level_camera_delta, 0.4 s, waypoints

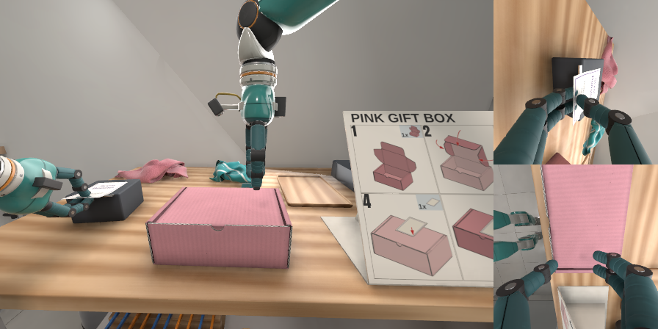R 17 98 299, -1 100 -4, 2 4 100, 52, tips 0 -35 145, 12 33 147, -12 33 146. L -366 169 351, -10 58 81, -4 -82 58, 0, tips 0 9 145, 12 -5 147, -12 -5 146. Base. Head 0 15. Camera 251, 0 26 97, 100 0 0

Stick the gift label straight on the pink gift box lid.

R502499501500503501493t500505500i500495500m500496500 L500496500500500500500t500489495i500508497m500506497 B500500500
